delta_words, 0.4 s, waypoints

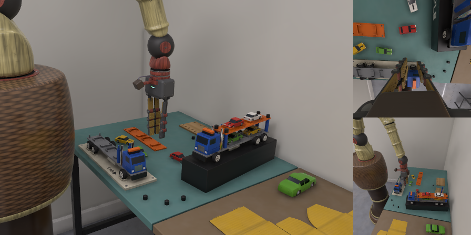R -42 424 1085, 0 100 0, 66 0 -75, 28. Base. Camera 573, 1 33 94, 100 -4 0

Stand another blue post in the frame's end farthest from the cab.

R right 106 down 6 away 103 ccw 17 B500500500
